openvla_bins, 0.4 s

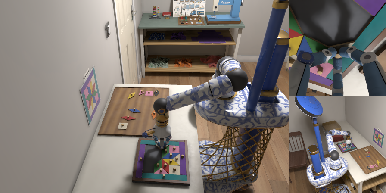R 87 244 1156, 5 80 59, 7 -59 80, 7, tips 0 -11 146, 10 6 146, -10 6 146. Base. Camera 1717, -5 -81 -59

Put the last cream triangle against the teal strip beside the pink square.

130 128 130 128 128 128 0 128 128 128 128 128 128 128 128 128 128 128 128
